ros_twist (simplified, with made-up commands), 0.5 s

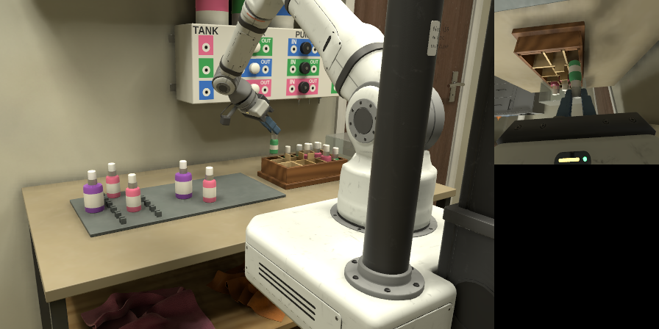R 666 -198 152, -1 -73 -69, 100 -1 0, 17. Base. Camera -368 515 382, 83 -50 -26, -51 -86 2

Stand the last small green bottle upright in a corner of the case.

twist: {linear: {x: -0.006, y: -0.002, z: -0.020}, angular: {x: 0.02, y: 0.00, z: 0.00}}
gripper: {position: 0.000}
cmd_vel: {linear: {x: 0.000, y: 0.000}, angular: {z: 0.000}}
